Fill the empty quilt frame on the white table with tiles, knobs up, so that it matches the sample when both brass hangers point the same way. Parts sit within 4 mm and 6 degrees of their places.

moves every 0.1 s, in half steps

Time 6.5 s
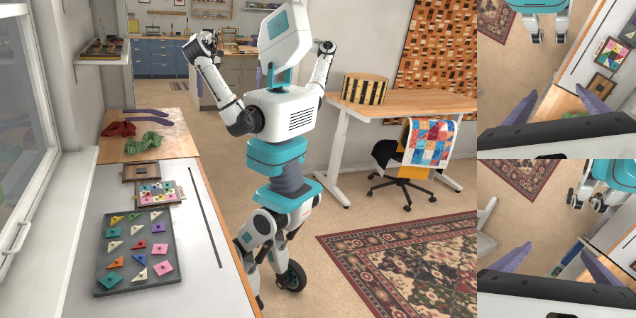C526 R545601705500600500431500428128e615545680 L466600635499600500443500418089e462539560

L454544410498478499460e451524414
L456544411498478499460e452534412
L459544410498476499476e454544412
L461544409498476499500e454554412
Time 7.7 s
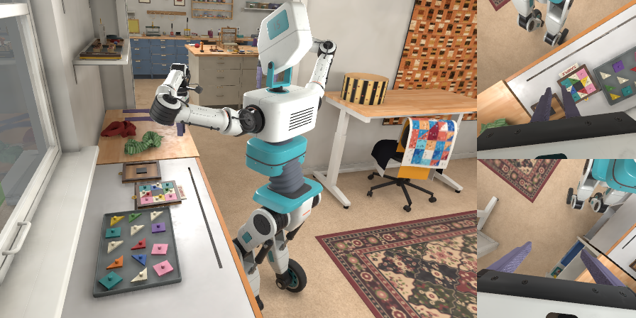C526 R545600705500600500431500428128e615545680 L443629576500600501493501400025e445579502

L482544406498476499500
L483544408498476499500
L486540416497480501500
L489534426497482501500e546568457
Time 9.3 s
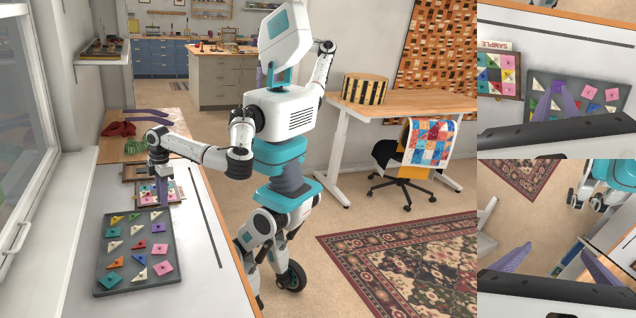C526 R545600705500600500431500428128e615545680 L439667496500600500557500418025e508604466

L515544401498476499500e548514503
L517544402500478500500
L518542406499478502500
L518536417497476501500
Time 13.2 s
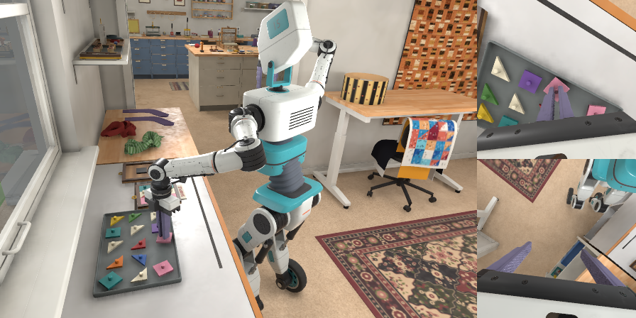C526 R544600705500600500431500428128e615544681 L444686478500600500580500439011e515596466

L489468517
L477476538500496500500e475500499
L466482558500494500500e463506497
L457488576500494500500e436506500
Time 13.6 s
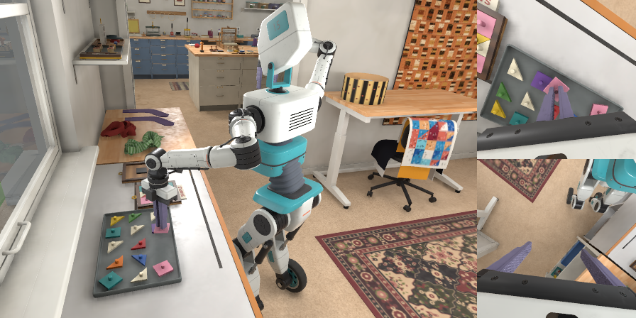C526 R545601704500600500431500428128e615545680 L439680486500600500581500442011e510596466

L449494586e425504502
L447500591500496500500e414510508
L444498592502494501500e410512513
L444500592502494501500e409510520
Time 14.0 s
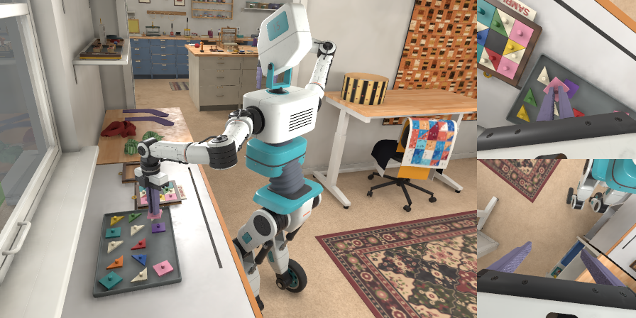C526 R544600705500600500431500428128e615545680 L428679505501600500584499445011e491597468

L445500591e406504529
L447502591500496500500e408510534
L447498591502494501500e410510541
L447500591501494503500e414508549
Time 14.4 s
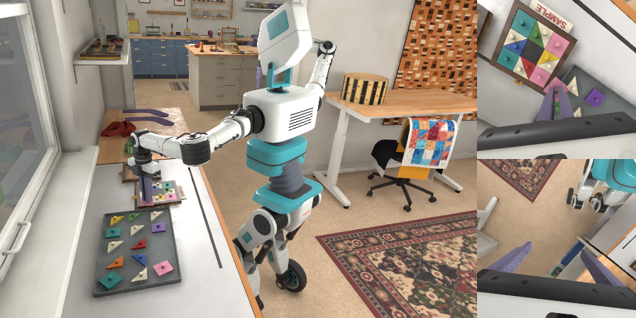C526 R545601705500600500431500428128e615545680 L418679523501600500585499448011e470599475

L447500591501496503500
L447500591499496502500
L447500591500496500500
L447500591502494501500
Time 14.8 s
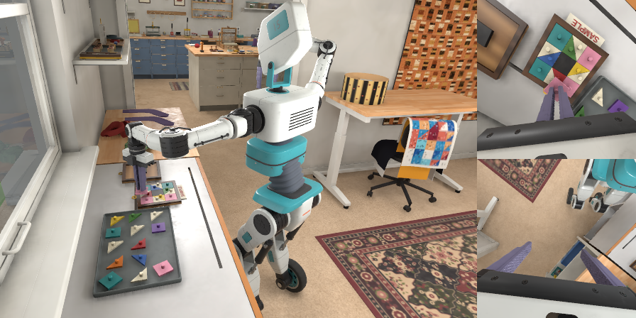C526 R545600705500600500431500428128e615545680 L406679543501600499587499451011e452600489

L444500592501494503500
L445500591501496503500
L447500591501496503500
L447500591499496502500e451498593
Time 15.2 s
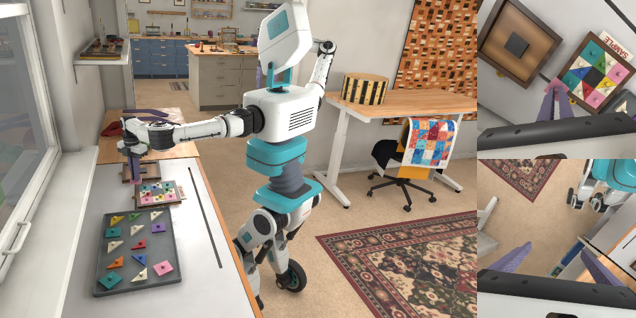C526 R544600705500600500431500428128e615545680 L393679565501600500589500455011e439602507

L448500589499494502500e457496599
L451498580501494503500e470502587
L461500565501496503500
L473500545501496503500
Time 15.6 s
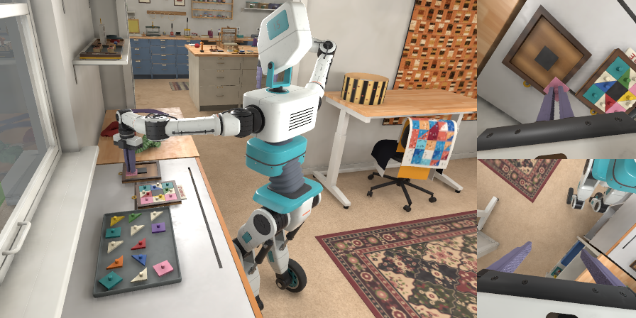C526 R544600705500600500431500428128e615545680 L383679583501600500591499458011e432602527

L483500528
L491504512
L497506503500500500500
L498506499
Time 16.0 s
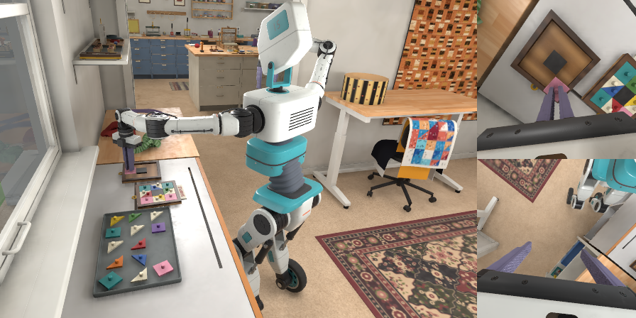C526 R545600705500600500431500428128e615545680 L380680586500600500591500460011e431603532

hold
hold
hold
L502516501
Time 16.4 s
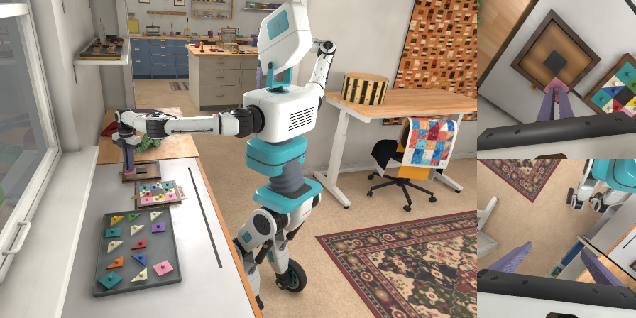C526 R545600705500600500431500428128e615545680 L380681587500600500591500460011e431603532

L503532499
L501534498
L499526497500500500510
L498516499500500500506
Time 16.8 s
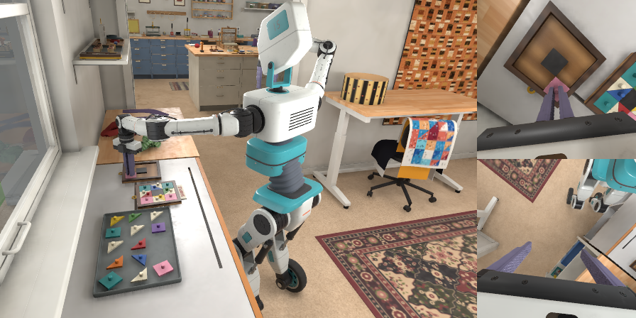C526 R545600705500600500431500428128e615545680 L381687586500600500591500459011e431605532

hold
L500502500
hold
hold
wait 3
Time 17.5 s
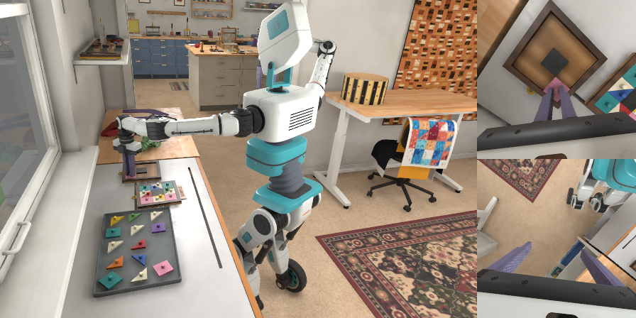C526 R545600705500600500431500428128e615545680 L381688586500600500591500459017e431606533

L500486500
L501472498500500500508
L502472490500502500500
L503480480500504500500
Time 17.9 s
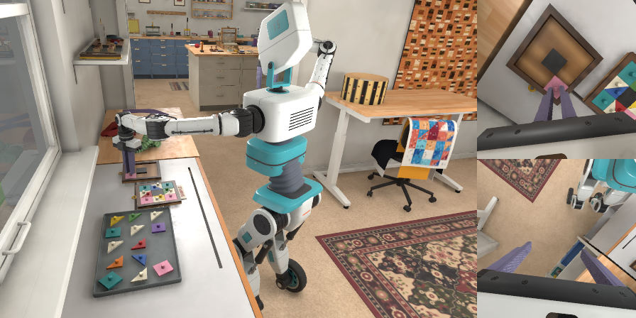C526 R545601705500600500431500428128e615545680 L381683585500600500591500459017e431604531

L505486457500506500500
L509490435500508500500
L513494413500510500500
L516496399500510500500
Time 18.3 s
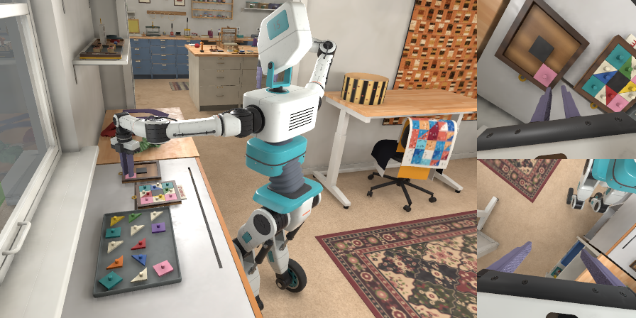C526 R545600705500600500431500428128e615545680 L383681572499600500589500454025e434603518

L516500393501510498500
L516500395501510498500
L516500395498508499500
L516500395498508499500
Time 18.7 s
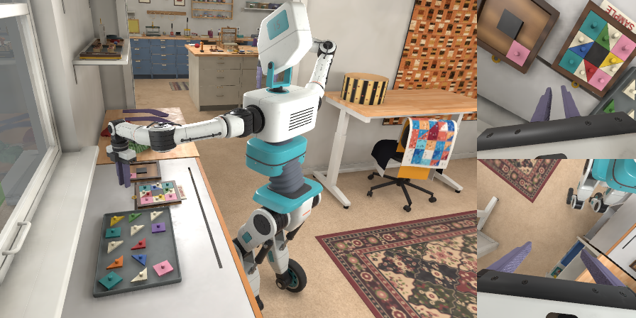C526 R544600705500600500431500428128e615545680 L386681549499600500585501448025e443602501

L516500395501510498500
L516500395501510498500
L516500395498510499500
L516500395498508499500
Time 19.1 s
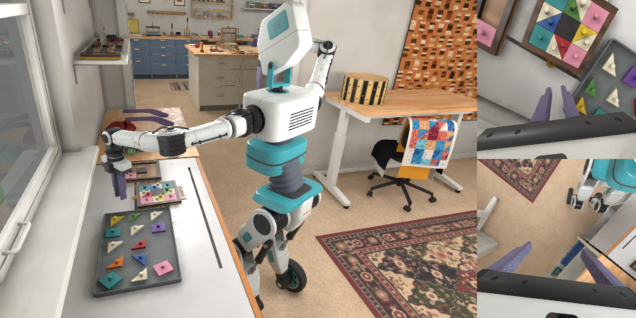C526 R545600705500600500431500428128e615545680 L389681526500600500581500441025e453600488

L516500395500508500500
Re500500500 L516500393500510500500e546500462
L516502393498510499500
L515504397498508499500
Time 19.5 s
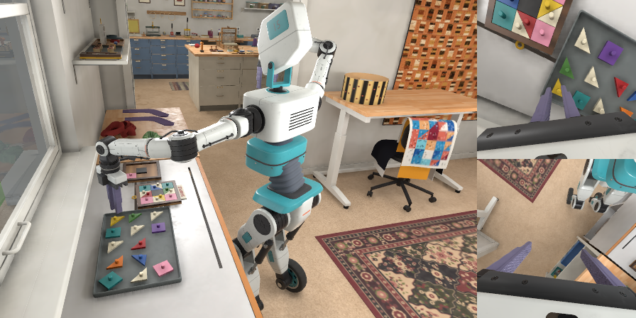C526 R545600704500600500431500428128e615545680 L393681503500600500577500436025e463599480

L515506407498508499500
L511508423500508500500
L508510445500508500500
L506512466500506500500
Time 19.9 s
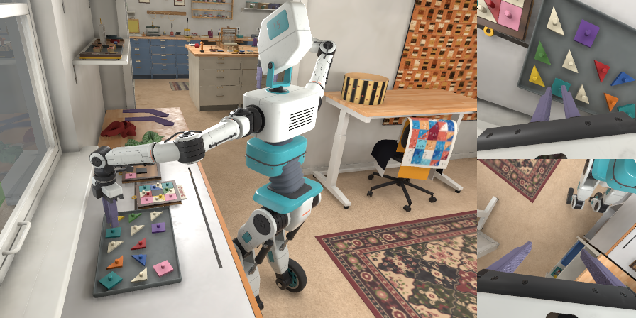C526 R545600704500600500431500428128e615545680 L395683486500600500572500431025e468598477

L501508485
hold
L500500500498500499500
hold
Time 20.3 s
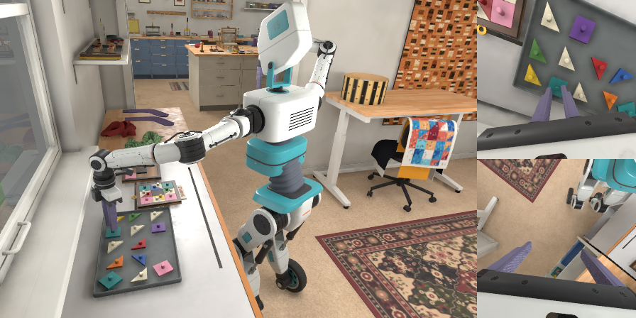C526 R545600705500600500431500428128e615545680 L396684484500600501572500430025e468598477

L500502500
L500512500
L502524501
L502524501
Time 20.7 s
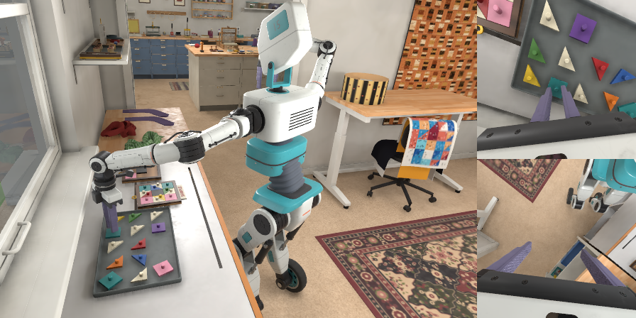C526 R545600705500600500431500428128e615545680 L396686484500600500571500430025e468598477

L500518500500500500475
L498510499
hold
hold
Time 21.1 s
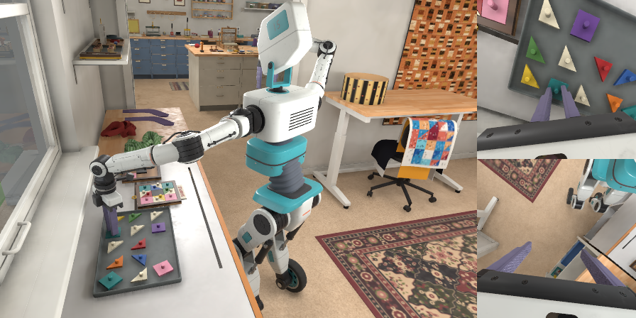C526 R545600705500600500431500428128e615545680 L396689484500600500571500430025e467599477

L502500501
hold
L500500500
hold
hold
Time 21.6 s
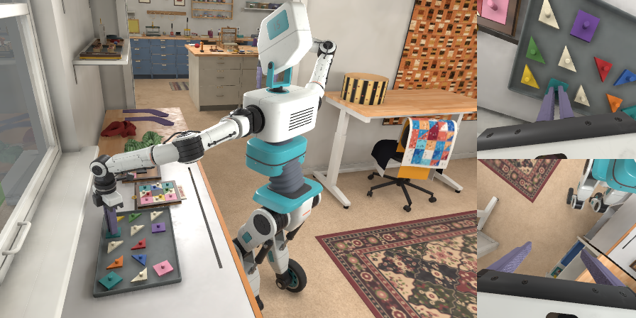C526 R545600705500600500431500428128e615545680 L396689484500600500571500430011e467598477

L500484500
L499470502e511504493
L499464508
L497466520
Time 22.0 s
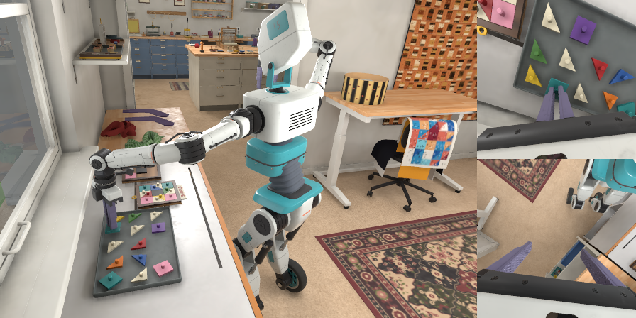C526 R545601704500600500431500428128e615545680 L396683485500600500571500430011e468599477

L492472544
L488480568
L484488588500500500500
L482494600
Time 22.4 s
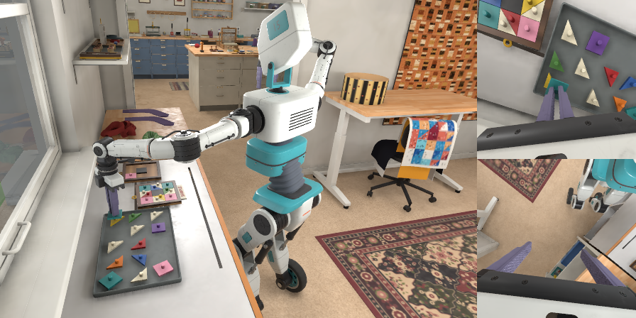C526 R545600705500600500431500428128e615545680 L393679498500600500572500430011e465599479

L480498606
L481500608
L481500608
L482500606
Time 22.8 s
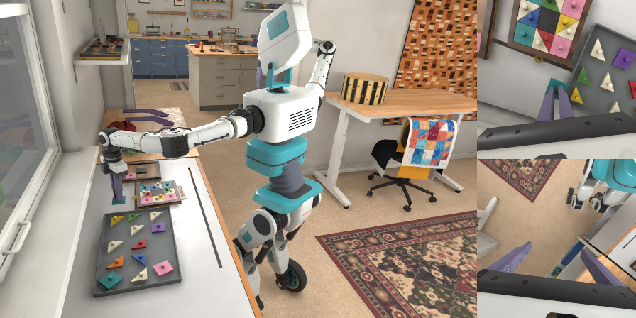C526 R545600705500600500431500428128e615545680 L389679525500600500572500430011e455600487

L482500606502498501500
L480500606
L480500606e449504562
L482500606e452500567
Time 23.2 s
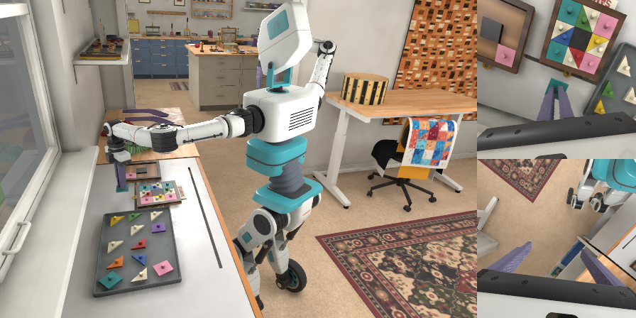C526 R544600705500600500431500428128e615545680 L385679548500600500572500431011e444602499

L482498606
L480500606
L480500606
L480500606
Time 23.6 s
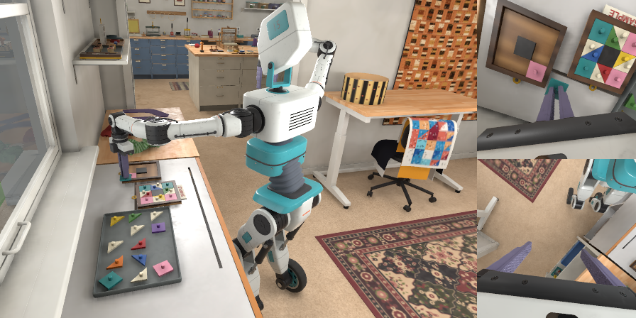C526 R544600705500600500431500428128e615545680 L380679571501600500572500431011e435602517

L479500608
L481500608
L482500606
L481502602
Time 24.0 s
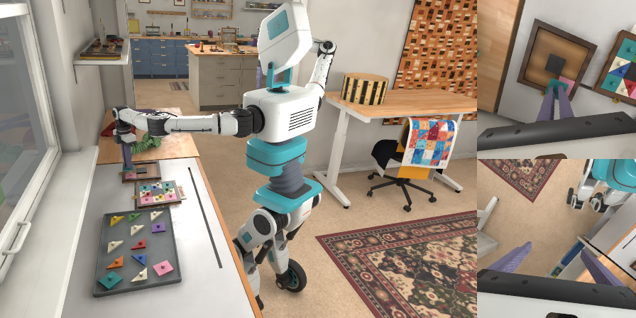C526 R545600705500600500431500428128e615545680 L376679594501600500572500431011e430604539

L483502592
L484502577501498503500
L488504555
L492506533
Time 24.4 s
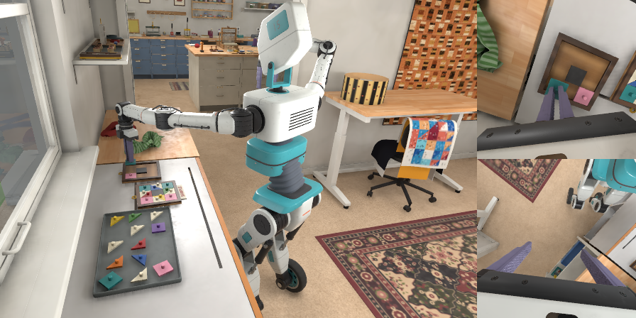C526 R545601705500600500431500428128e615545680 L374679609500600500573500431011e432605561

L496508516
L499508504
hold
hold
L500500500
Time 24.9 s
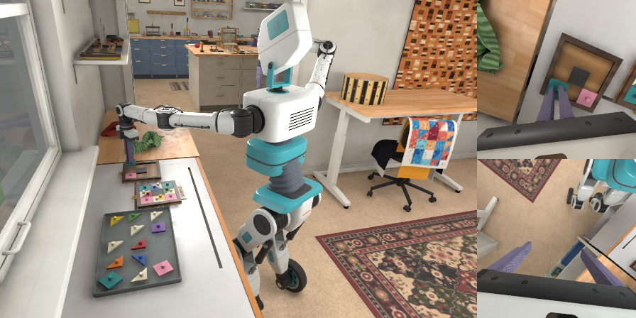C526 R545600705500600500431500428128e615545680 L373681610500600501573501431011e433606564

L500500500498500499500
hold
hold
hold
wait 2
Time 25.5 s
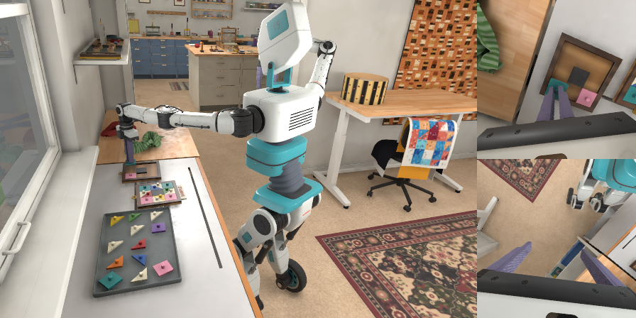C526 R545601705500600500431500428128e615545680 L373681610500600500573500431011e433606565

hold
hold
L501514498
L501528498
L500532500
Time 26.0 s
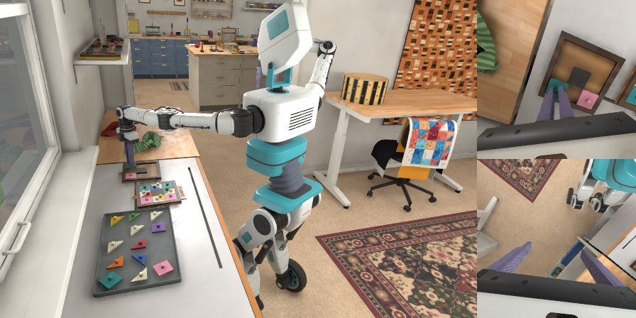C526 R544600705500600500431500428128e615545680 L374684610500600500573500431011e434608566

L499526502500500500510
L499516502500500500506
L499508502
hold
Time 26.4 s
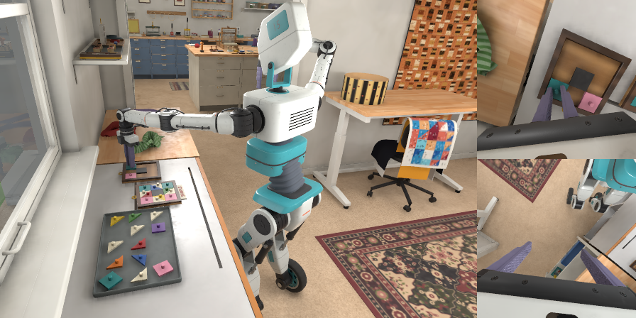C526 R545600705500600500431500428128e615545680 L374687610500600500573500431021e435610568

hold
hold
hold
hold
L498484499
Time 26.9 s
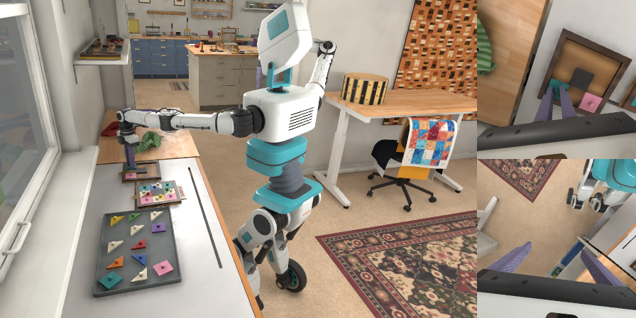C526 R545600705500600500431500428128e615545680 L373688610500600500573500431017e435610568

L499472497500500500508
L503472491500496500500
L510480480500494500500
L518486462500490500500
